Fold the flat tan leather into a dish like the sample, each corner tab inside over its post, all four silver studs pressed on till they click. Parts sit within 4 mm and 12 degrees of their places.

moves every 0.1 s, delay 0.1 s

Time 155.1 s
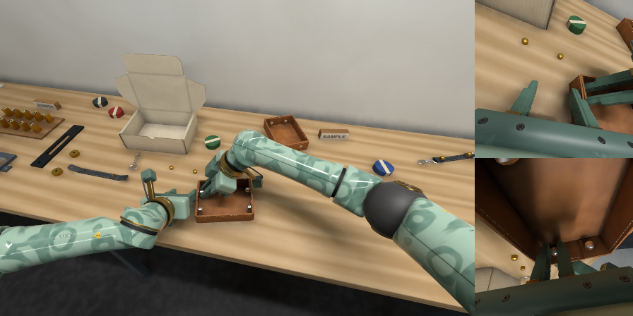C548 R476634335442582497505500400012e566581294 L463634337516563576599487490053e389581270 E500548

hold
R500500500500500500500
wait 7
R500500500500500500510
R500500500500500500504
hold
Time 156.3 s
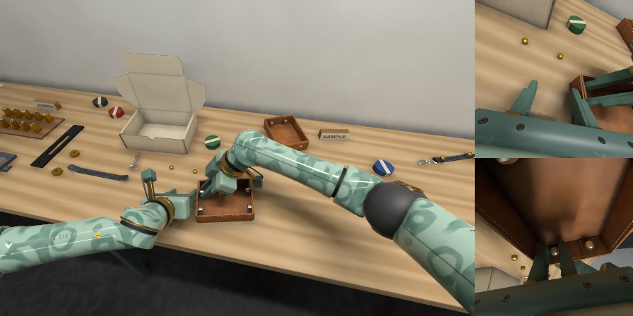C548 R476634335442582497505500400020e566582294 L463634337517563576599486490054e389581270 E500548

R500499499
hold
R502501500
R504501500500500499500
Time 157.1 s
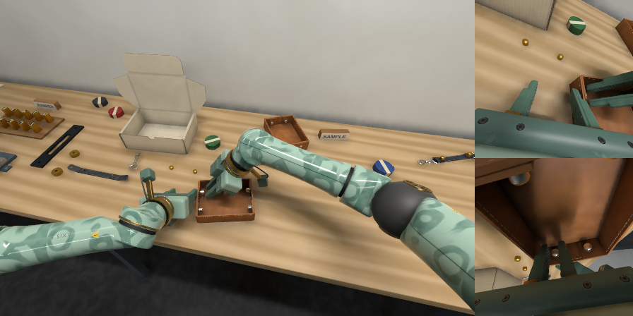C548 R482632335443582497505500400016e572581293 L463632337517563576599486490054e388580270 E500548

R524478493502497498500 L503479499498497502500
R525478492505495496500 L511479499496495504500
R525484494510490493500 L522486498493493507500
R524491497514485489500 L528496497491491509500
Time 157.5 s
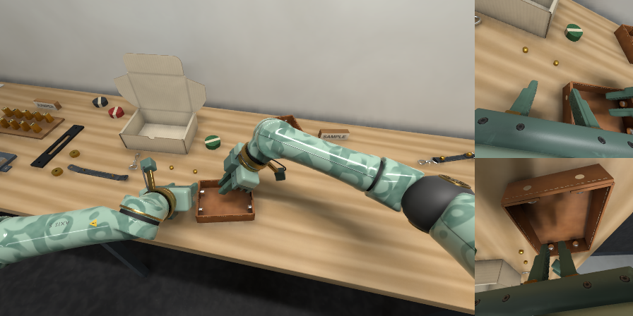C548 R492624332448585500513508401016e583576294 L467625337508568573600491497054e394581275 E500548

R523495500517482486500 L525506499492492508500
R523497501519481485500 L517515502495494505500
R522497501520481485500 L507519504
R522497502520481484500 L502518504499499501500
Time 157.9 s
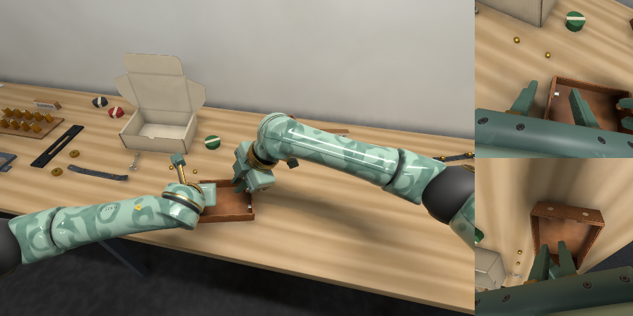C548 R502622332465593513542528414016e587571294 L474630337496574567600500506054e407587281 E500548

R522497502520481484500 L500512504
R522497502520481484500 L500507502
R522496502520481485500
R521495503520481485500
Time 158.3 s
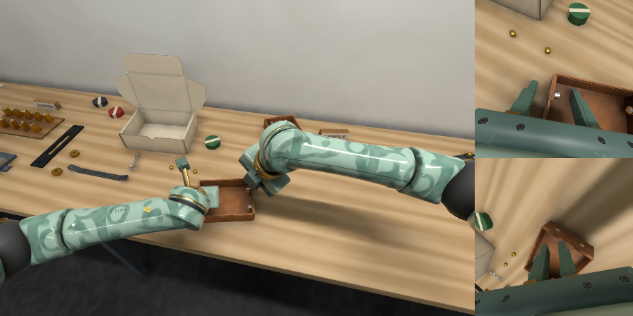C548 R511621334480592533570537440016e592568294 L474634338496574567600500506054e408588281 E500548

R521495503520481485500
R520495503519481485500
R519495502518482485500
R517495502517484486500
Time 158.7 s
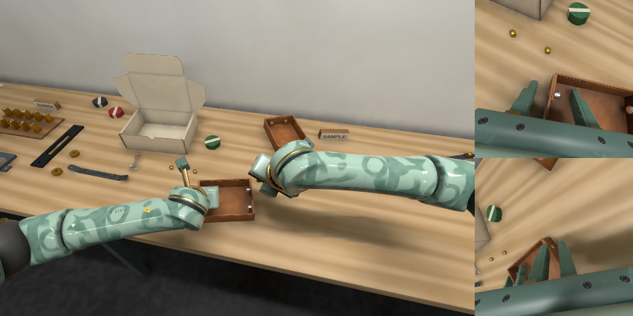C548 R520619335487583553591532473016e598567291 L474634338496574567600500506054e408588281 E500548

R513496501513488490500
R508497501509492494500
hold
R501500499501499499500
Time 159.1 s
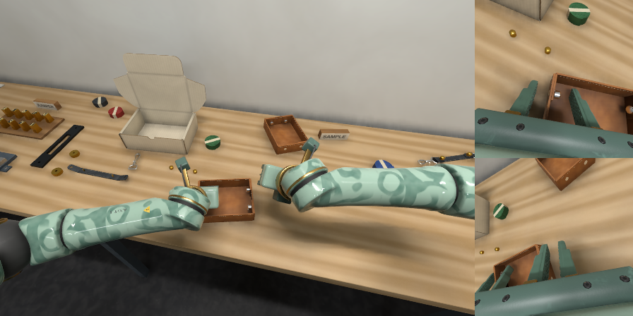C548 R524618336487576563596525489016e602567289 L474634338496574567600500506054e408588281 E500548

R500500499
hold
R500499500500500500538 L500500500500500500460
R502499500502498499500 L501500500500501500460
R504498500504496497500 L501500500500501500464
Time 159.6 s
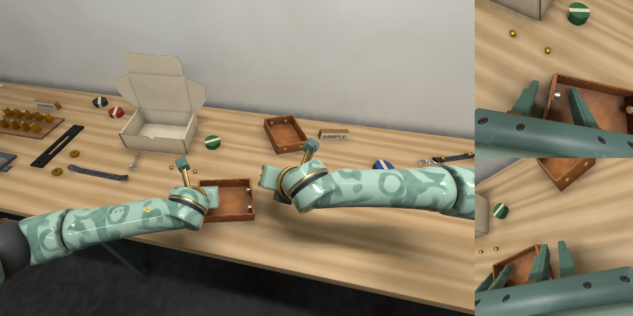C548 R524618336488576563596524490037e602567289 L474634338496574567600500506021e408588281 E500548

R507497500507493495500 L501500500
R509496501510491493500 L501501500
R511497501512489491500
R511497501512489491500 L501501500
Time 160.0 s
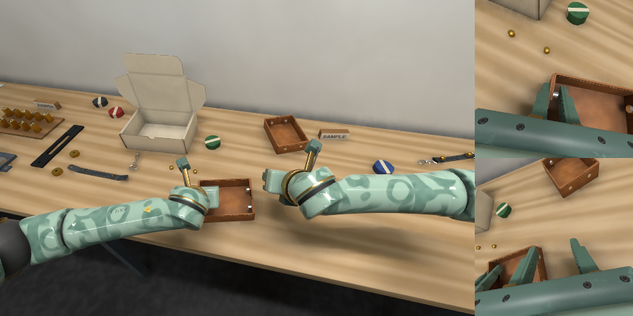C548 R527617336486570570599517503054e606566286 L475634339497574567600500505016e408588281 E500548

R511496501511489491500
R509496501511490492500
R507497501508492494500
R504498500505495496500
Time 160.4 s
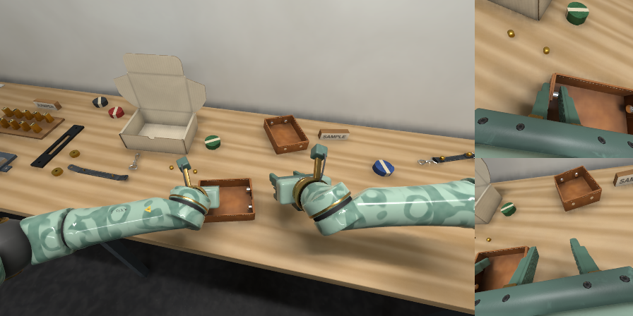C548 R531616336483559579598503520054e611565283 L475634339497574567600500505016e408588281 E500548

hold
hold
hold
hold
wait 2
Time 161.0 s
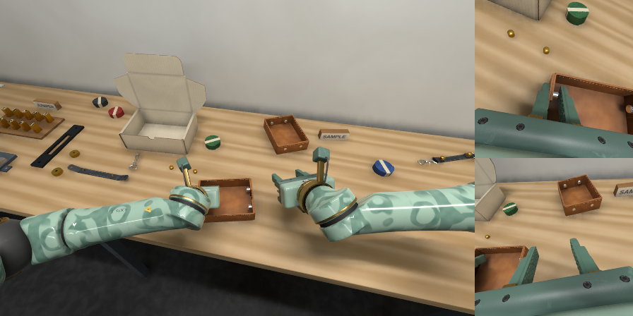C548 R532615336482558580597500522054e612565282 L475634339497574567600500505016e408588281 E500548

hold
hold
hold
hold
R501500499 L500500500
hold
hold
R500499500
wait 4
L500500500500500500538
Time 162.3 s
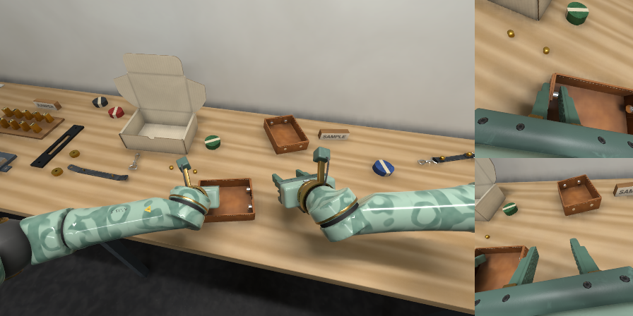C548 R532615336482558580597500522054e612565282 L475634339497574567600500505016e408588281 E500548

hold
hold
L500499499
L500498499
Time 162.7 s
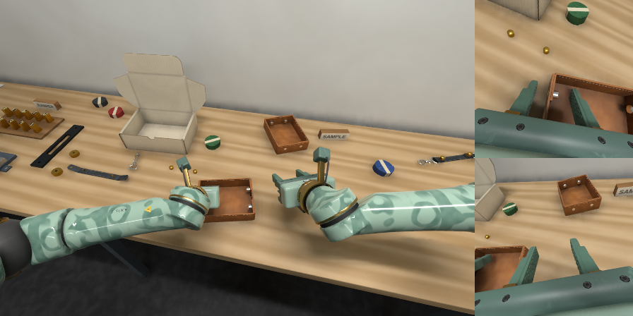C548 R532615336482558580597500522054e612565282 L475634339497574567600500505054e408588281 E500548

L500496498
L500492497
L500484495
L498478494500501500500
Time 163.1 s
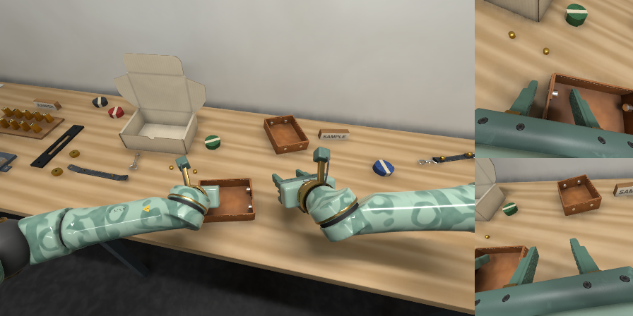C548 R532615336482558580597500522054e612565282 L475631337497574567600500505054e408587281 E500548

L492476493502502500500
L484478494505503500500
L472482495508505499500
L464485496510507499500
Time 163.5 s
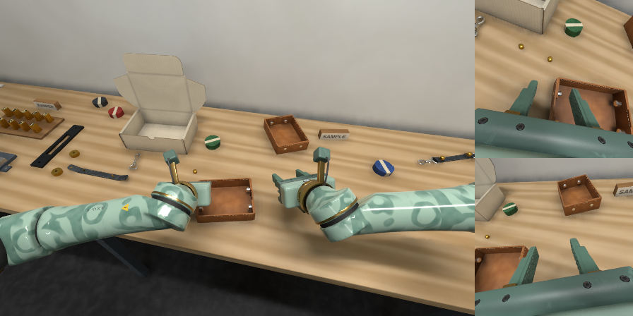C548 R532615336482558580597500523054e612565282 L468621335500570572600499500054e398583278 E500548

L460487497510508500500
L462488497510508500500
L471490497508506500500
L481494498505504500500
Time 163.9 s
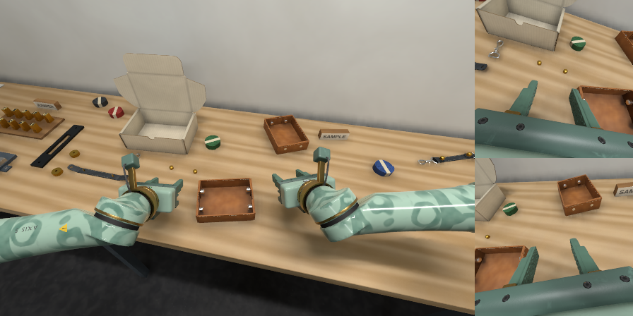C548 R532615336482557580597500523054e612565282 L453616334509559580599500489054e381573267 E500548

R500500500 L491497499502502500500
L497499500501501500500
hold
hold
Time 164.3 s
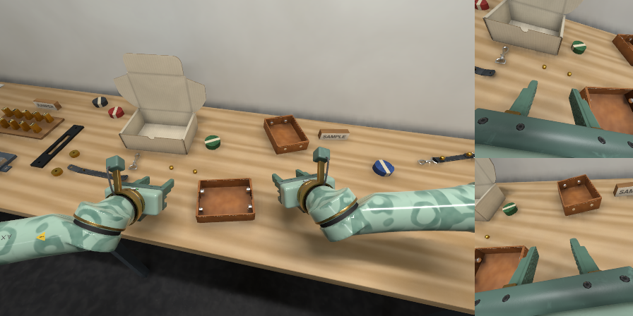C548 R532615336482558580597500522054e612565282 L451616334511557581599500487054e379571264 E500548

hold
hold
hold
hold
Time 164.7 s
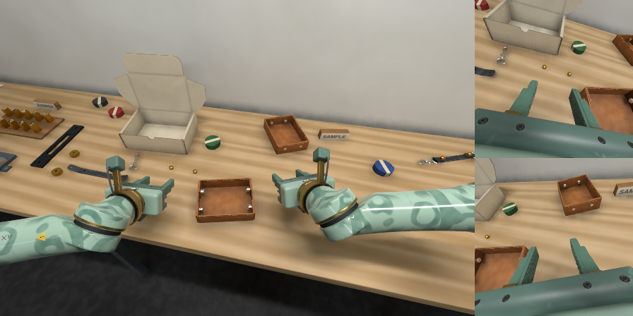C548 R532615336482558580597500522054e612565282 L451616334511557581599500487054e379571264 E500548

hold
hold
